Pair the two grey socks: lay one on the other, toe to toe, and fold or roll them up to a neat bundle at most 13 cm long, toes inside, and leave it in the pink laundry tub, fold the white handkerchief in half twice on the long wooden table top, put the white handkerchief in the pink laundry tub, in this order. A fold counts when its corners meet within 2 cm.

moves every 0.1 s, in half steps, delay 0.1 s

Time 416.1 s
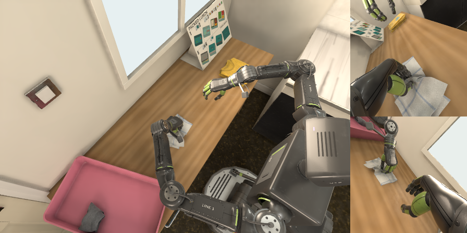C559 R548707401479598500402479504038t515521625i521573626m504573625r488573621l472575609e655674417 L501740367500600501440501420001t516458622i521443624m504441624r488443622l472441609e498686277

L499504496r500502500
Lt502481492i500513495m501506498r500502500l500502500
Li500514495m501507498r500502500
Lt502480491r500502500l501502500
Lr500502500l501502500
Li498515495m500507497
Lt502479491
Li498515494m500507497r500501500l500501500
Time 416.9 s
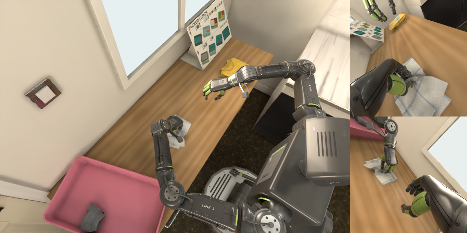C559 R548707401479598500402479504038t515521625i521573626m504573625r488573621l472575609e655674417 L501740367500600501440501420000t516459622i521444625m504443625r488448622l473446609e498686277

Lt502477490i499515494m501508497r500502500l500501500
L499496496
L499484496i500516494l500501500
L501472498t502477489l500501500
L501464498m500508497r500501500l500501500
L501462496l500501500
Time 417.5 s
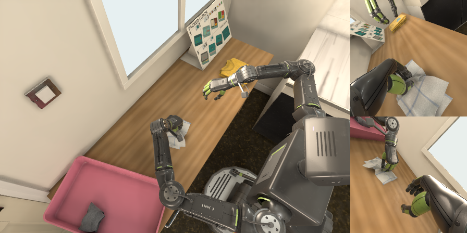C559 R548707401479598500402479504038t515521625i521573626m504573625r488573621l472575609e655674417 L500736367500600500440500420000t517459623i522444626m504444625r488449622l473448609e497684276

L501464496
L501476498t502476489i497517493r500501499l500501500
hold
Lm501508496
hold
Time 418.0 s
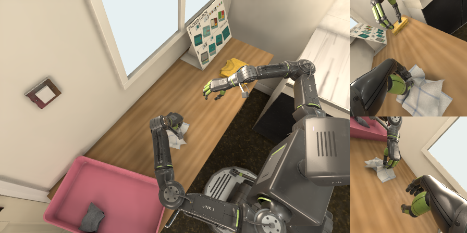C559 R548707401479598500402479504038t515521625i521573626m504573625r488573621l472575609e655674417 L501730367500600500440500420000t516459623i519443626m504445625r488451621l472449609e497681276

hold
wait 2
L499514496e500502500
L498530493
L496534493
L495530494
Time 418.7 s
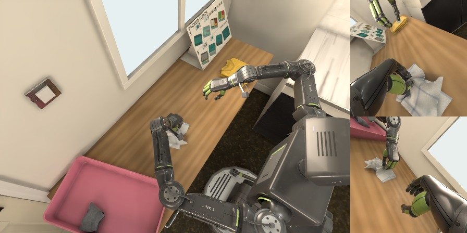C559 R548707401479598500402479504038t515521625i521573626m504573625r488573621l472575609e655674417 L500734367500600500440500420000t516459623i519443626m505445625r488451621l472449609e497682276

L499516496
hold
hold
L501498498
Rm500499500
Lt501486494i501509496m499501498r499494501l499494501
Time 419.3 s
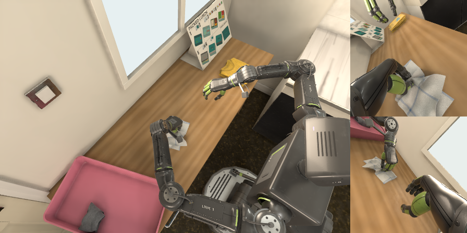C559 R548707401479598500402479504038t515521625i521573626m504573625r488573621l472575609e655674417 L500738366500600500440500420000t516459623i519443626m505445625r488451621l472449609e497685275

Lt500507500i502494499m499489500r499485501l498486501
Lt499521501i502482500m500486500r499475501l499479500
Lt499525502i501481500m500482501r501482500
Lt499518501i500487500r501488499l501490500
Lt500507500i500496500m500494500l502493499
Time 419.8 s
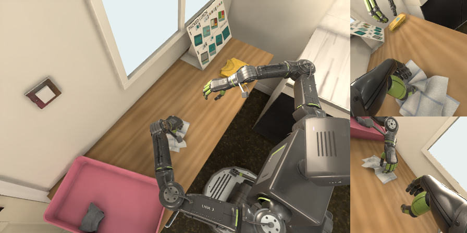C559 R548707401479598500402479504037t515521625i521573626m504572625r488573621l472575609e655674417 L500738366500600500440500420036t515478624i521426626m504428626r487427622l471428610e497685276

hold
hold
Ll500499500
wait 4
R497498497502498499500
R484504491504490495500
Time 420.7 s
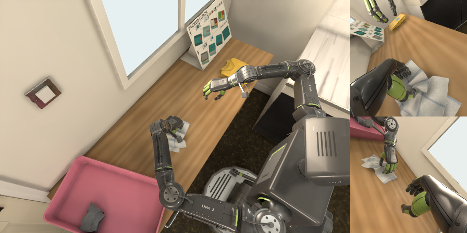C559 R548707401479598500402479504037t515521625i521573626m504572625r488573621l472575609e655674417 L500738366500600500440500420042t515482624i521424626m504425625r487424621l473422609e497685276

R469512487503480490500
R458516486503474488500 L499494498
R453518484504472487500 L499486498
R451518481505470485500 L501470498
R451518481505470485500 L500456494
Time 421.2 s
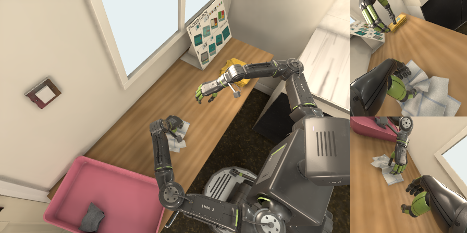C559 R538711398490599500402490482037t515521625i521573626m504572625r488573621l472575609e642674419 L500736366500600500440500420042t515482624i521424626m504425625r487424621l473422609e497684275

R451518481504470487500 L494446486499500502500
R451518481504470487500 L485446473497500503500e492464483
R451518481504470487500 L475464459495500503500
R453520482504472487500e418498480 L465486448494500505500
R463528485503478490500 L464500446494500505500
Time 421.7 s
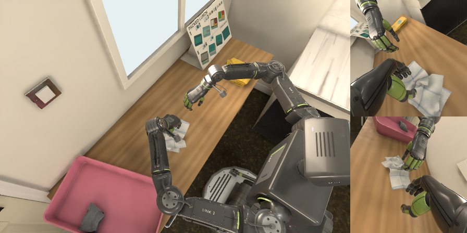C559 R525717394503600502411504455037t515521625i521573626m504572625r488573621l472575609e620676417 L495725359498600498440497420042t515482624i521424626m504425625r487424621l473422609e496677271

R474536488504484495500 L467504449494500505500
R489538495503492497500 L475504459495500503500
R499530498 L482500470495500503500
R502516501 L491500483
hold
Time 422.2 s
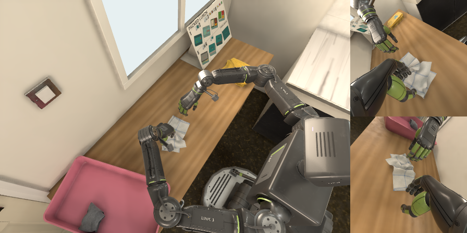C559 R520726392508600505416509446037t515521625i521573626m504572625r488573621l472575609e609678413 L488726348495600493441492420042t515482624i521424626m504425625r487424621l473422609e494677263

hold
R502498499
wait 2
L502496501
hold
L502498501
L502498501
hold
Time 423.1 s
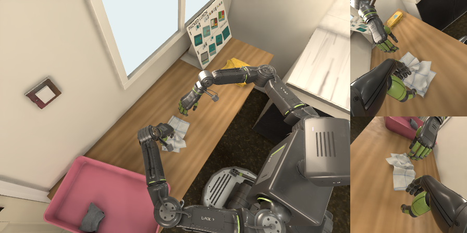C559 R520726392507600505416509446037t515521625i521573626m504572625r488573621l472575609e610679413 L488726348495600493441491420042t515482624i521424626m504425625r487424621l473422609e494676263

hold
R487502486 L510502486500508500500
R472508473 L518508474502516501500
R464516466 L520518468502520501500
R463524468 L520526468500520500500
R474534476e473514486 L517536478500516500500e500514492
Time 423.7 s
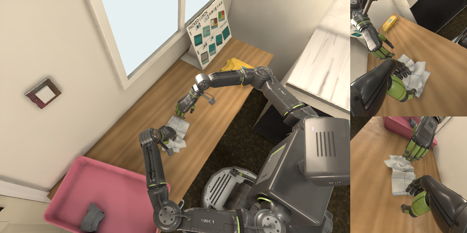C559 R515728387508600505416509446037t515521625i521573626m504572625r488573621l472575609e604680411 L490728344494600494433492426042t515482624i521424626m504425625r487424621l473422609e494678259

R487542486e482514490 L510542488500508500500
R495538494 L506538495
R501530498 L502530499
R502514501 L502512501
L501504498
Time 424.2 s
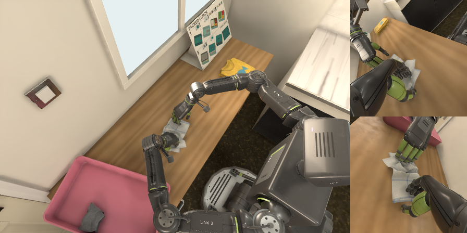C559 R511738384508600505416509446037t515521625i521573626m504572625r488573621l472575609e600684409 L493739341494600494427492432042t515482624i521424626m504425625r487424621l473422609e494683258

L492500498
L481498494500498500500
L476498495500496500500
L474500495i500501499
L476500495500498500500
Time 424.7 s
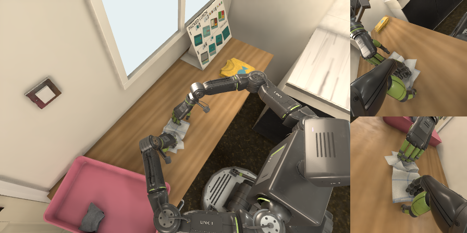C559 R511739384507600505416508446037t515521625i521573625m504572625r488573621l472575609e600684409 L489739340494600494429492431042t515482624i521424626m504425625r487424621l473422609e494684258

L477498493500496500500i499501500
Rm500501500 L477498493
L476498495499496502500e501494504
L478498496e500492506
L476500495500496500500i501500500
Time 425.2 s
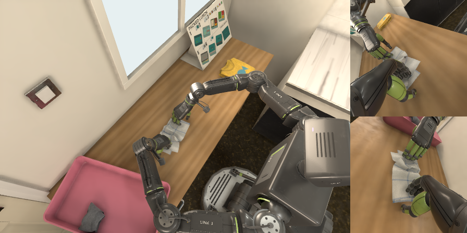C559 R511739384507600505416509446037t515521625i521573625m504572625r488573621l472575609e600684409 L482739338494600494431492428042t515482624i520425625m504425625r487424621l473422609e494683258

L476500495
L477498493500498500500
Ri501500500 L477498493499496502500
L478500496
L486500498
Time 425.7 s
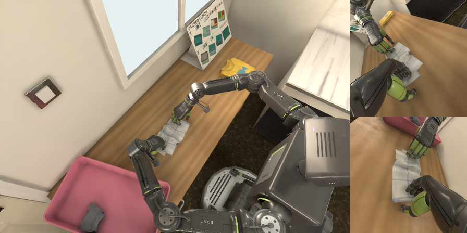C559 R511739384507600505416508446037t515521625i521572625m504573625r488573621l472575609e600684409 L475739337495600494433492426042t515482624i521425625m504425625r487424621l473422609e494683259

Li499499500
hold
R504502499
Ri499500500
L501498498
Rm501500501 L497500495
L495500490
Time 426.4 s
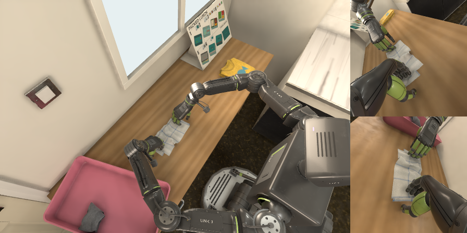C559 R511739384507600505416508446037t515521625i521572625m504573625r488573621l472575609e600684409 L473739336494600494433492426042t515482624i521425625m504425625r487424621l473422609e494683260

L493500488
L491500489
L494500492i501501500
Rm500501500 L499498496
Rm499501500 L502482499i501502500
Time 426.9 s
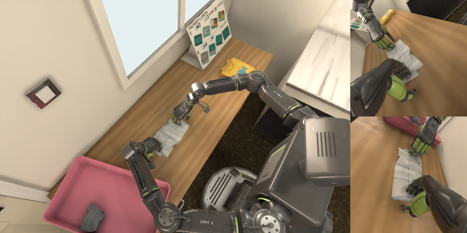C559 R511739384507600505416508446036t515521625i521572625m505572625r488573621l472575609e600684409 L471739334494600494433492426043t515482624i521424625m504425625r487424621l473422609e494683259

L507464498501500502500i500502500
Ri501501501 L524460490507500511500i500501500
L541470483512502516500e496478434
L548482479515502519500i500499500e502488423
L547496481515502519500e505500435
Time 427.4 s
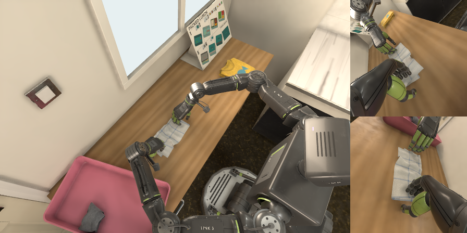C559 R511739384507600505416508446037t515521625i521572626m504572625r488573621l472575609e600684409 L475733332488599499433491426041t515482624i521426625m504425625r487424621l473422609e493680250

Ri500501500e499506498 L533512487511502514500e502504457
L516520496
L506514500
Ri500501500 L502502501
hold
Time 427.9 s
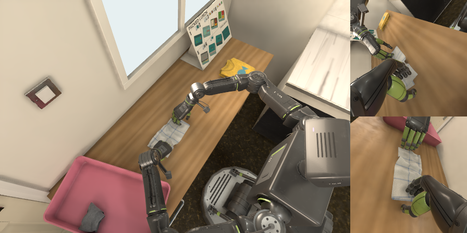C559 R511739384507600505416508446037t515521625i521572626m504573625r488573621l472575609e600684409 L482735330478597507433490426042t515482624i521425625m504425625r487424621l473422609e494680240

Ri500501500
Rm501500500
L503506497
L506516493
Ri500501500 L506516493
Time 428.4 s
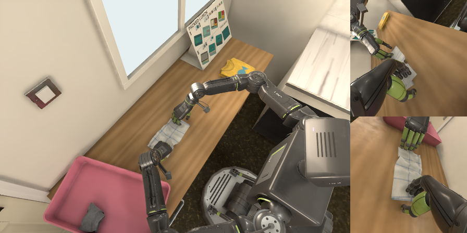C559 R511739384507600505416508446037t515521625i521572625m504572625r488573621l472575609e600684409 L482737329478597506433490426042t515482624i521425625m504425625r487424621l473422609e494681240

L503512497
L502506501
R504502501
Rm499501501 L495500496
L488500492
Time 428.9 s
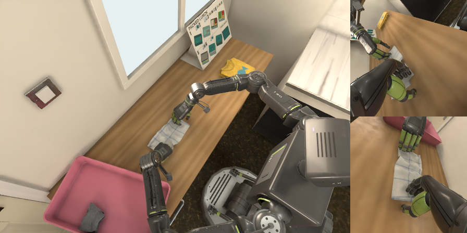C559 R511739384507600505416509446037t515521625i521573625m505572625r488573621l472575609e600684409 L483739329478597507433490426042t515482624i521425625m504425625r487424621l473422609e494682239

L484500491i499500500
L484500491
Ri500501501 L485500495
L485498502i500501500
L486498506
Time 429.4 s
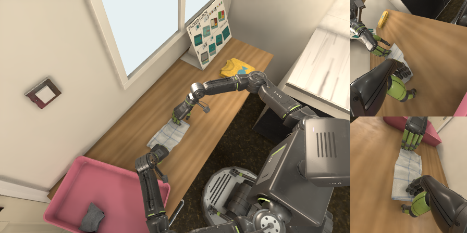C559 R511739384507600505416508446037t515521625i521572625m504572625r488573621l472575609e600684409 L478739327478597507433490426042t515482624i520424625m504425625r487424621l473422609e495683238

L488498505
L495498503
L499498502
Ri500501500 Li501500500
hold
R504500501m501501500 L502496501
R504482501 L504478501
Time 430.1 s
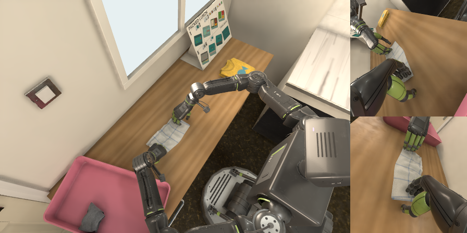C559 R511739384507600505416508446037t515521625i521572626m504572626r488573621l472575609e600684409 L476739328478597506433490426042t515482624i521425625m504425625r487424621l473422609e494683240

R506460502 L509462505
R515438506499504502500 L527460522500498500500
R531430513499510502500i500499500m499500500 L547472539500496500500e496484526
R553440526497518503500 L558484551500496500500e496486534
R567454534496522505500 L559494553500496500500e496492541
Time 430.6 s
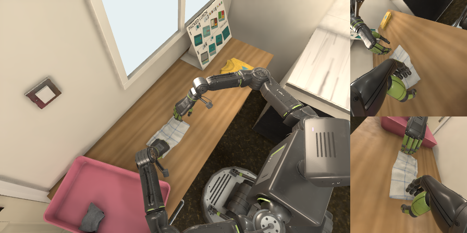C559 R514728385507600505414508449037t515521625i521573626m504573626r488573621l472575609e604679411 L481732333478597506434490425042t515482624i521425625m504425625r487424621l473422609e494680242

R575466537496524505500m500499500 L559500553500496500500e496494541
R571466534498524506500e586486521 L556500550500496500500e500494544
R564474529499522504500e577484514 L547514539500496500500
R553474524499520504500e564484509 L531524528
R542484519498516501500 L515534513
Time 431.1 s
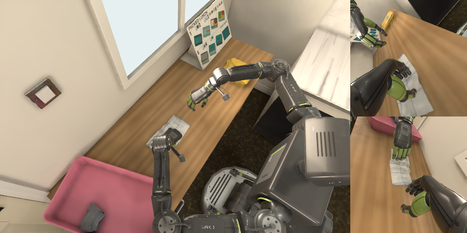C559 R532717395502600501405502469037t515521625i521572626m504572626r488574621l472575609e627674418 L495733347478597505437490423042t515482624i521425625m504425625r487424621l473422609e493678253

R531484513498510501500 L505530504
R519492506499506502500 L501516498
L499504498
R501498498 L495500503
L489498507i499500500
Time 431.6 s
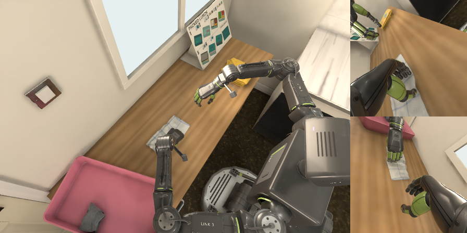C559 R539715398500600500402500478037t515521625i521572626m504572626r488574621l472575609e636674419 L497739348478597505437490423042t515482624i521425625m504425625r487424621l473422609e493681255

L487498509i499499500
L489498507
L494498505
L498496499
L501480498
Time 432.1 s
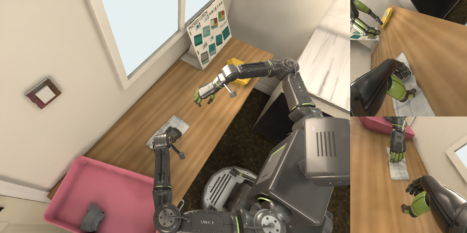C559 R539715398500600500402500478037t515521625i521572626m504572626r488574621l472575609e636674419 L494739351478597505437490423042t515482624i521425625m504425625r487424621l473422609e494681257

L500464500
L495456511498498491500
L487458521497496482500
L485472529496496478500
L485486529497496476500
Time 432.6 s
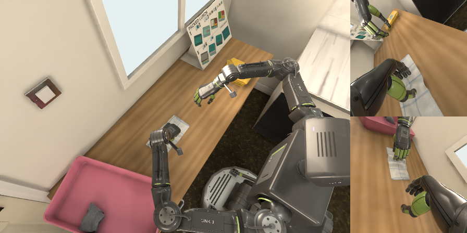C559 R539715398500600500402500478037t515521625i521572626m504572626r488574621l472575609e636674419 L493731353484599504438493422042t515482624i521425625m504425625r487424621l473422609e494679261

L488494526496496480500
L490496518496498484500
L495496509
L499498502501500498500
hold
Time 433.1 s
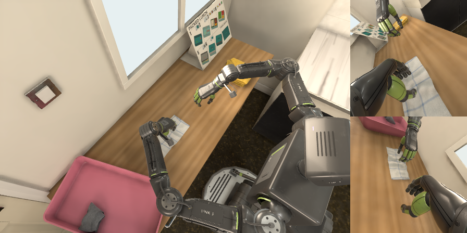C559 R539715398500600500402500478037t515521625i521572626m504572626r488574621l472575609e636674419 L490729359500600500440501420042t515482624i521425625m504425625r487424621l473422609e496681271

hold
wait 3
L499496496
hold
hold
hold
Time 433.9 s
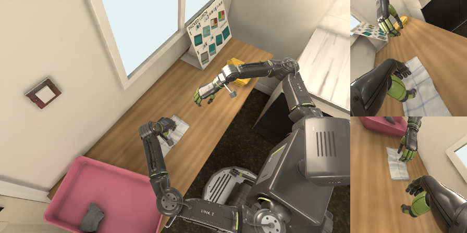C559 R539715398500600500402500478037t515521625i521572626m504572626r488574621l472575609e636674419 L490729359500600501440501420042t515482624i521425625m504425625r487424621l473422609e496681271

L497514503
L493530508e504508520
L493538508498498501500
L496538507
L499534502500500500500
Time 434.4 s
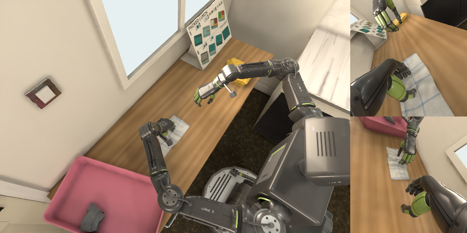C559 R539715398500600500402500478037t515521625i521572626m504572626r488574621l472575609e636674419 L489736361500600499440500420042t515482624i521425625m504425625r487424621l473422609e496683273

L501524498
L501512498
hold
hold
R500498500
hold
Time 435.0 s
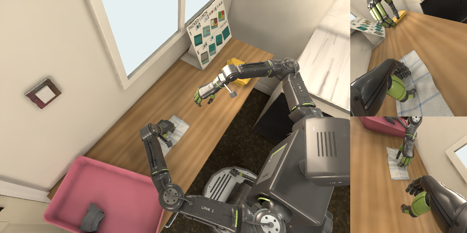C559 R539715398500600500402500478037t515521625i521572626m504572626r488574621l472575609e636674419 L488740361500600500440500420042t515482624i521425625m504425625r487424621l473422609e497686274

L502504499498500501500t500499501
L502504499497500503500
hold
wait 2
L501504496501500498500i501500501m500499501
L499504496503500497500
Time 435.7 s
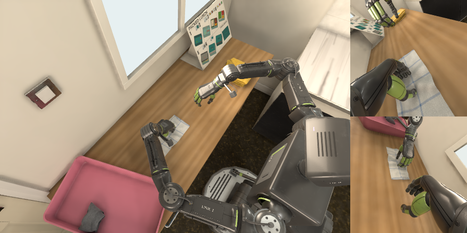C559 R539715398500600500402500478037t515521625i521572626m504572626r488574621l472575609e636674419 L489740361498600498440498420042t515482625i521425625m504425625r487424621l473422609e497685275

L499504496503500497500t500498499
hold
Lm499499500
Lt499499500i500500499
hold
Li499500499m500499500
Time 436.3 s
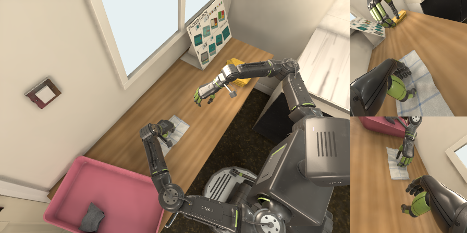C559 R539715398500600500402500478037t515521625i521572626m504572626r488574621l472575609e636674419 L488740361500600500440500420041t515481624i521425625m504425626r487424621l473422609e497686274

Lt499500500
Lt500495500i500504500m500505500r500505500l500506500
hold
Lm500505500r500505500l500505500
L502504499t500496500i500504500m500505500r500505500l500505500
Lt500496500m500505500l500505500
Lt500496500i500504500m500505500r500505500l500505500
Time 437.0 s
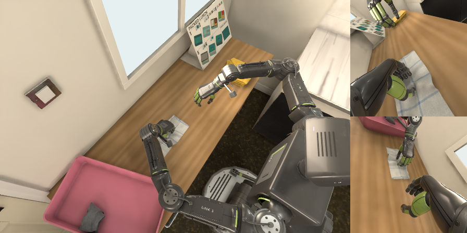C559 R539715398500600500402500478037t515521625i521572626m504572626r488574621l472575609e636674419 L488740361500600500440499420033t515478624i521429625m504430625r487430621l472429609e497686274

Lt500495500i500504500m500505500r500504500l500505500
Lt500495500i500504500m500505500r500505500l500505500
Lt500495500i500504500m500506500r500505500l500505500
Lt501494500i500504501m500506500r500505500l500505500
Lt501494500i500504501m500506500r500505500l500505500
